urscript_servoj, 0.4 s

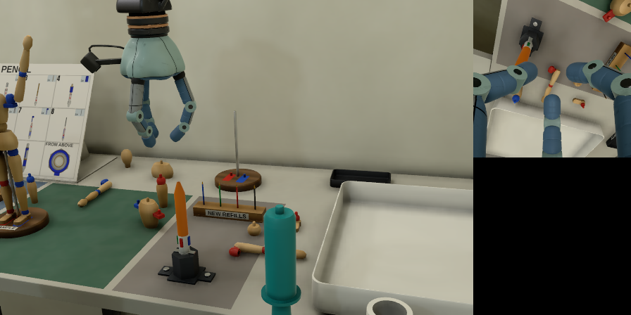R joints 3 -3 111 1 61 -11, 372 -20 986, 0 0 -100, 99 13 0, 32, tips 0 -24 147, 20 12 146, -21 12 147. Torso joints 160. Base. Camera -174 -542 1202, 78 54 -33, 56 -83 -4
servoj([0.0556, -0.0573, 1.9382, 0.0132, 1.0649, -0.1915])
rq_move(198)
set_thumb([0.000, -0.024, 0.147])
set_index([0.020, 0.012, 0.146])
set_middle([-0.021, 0.012, 0.147])
set_torso([0.160])
set_base([0.000, 0.000, 0.0000])

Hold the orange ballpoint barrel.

servoj([0.0984, -0.0521, 1.9777, 0.0179, 1.0243, 0.4757])
set_thumb([0.000, -0.024, 0.146])
set_index([0.021, 0.012, 0.146])
set_middle([-0.021, 0.012, 0.146])
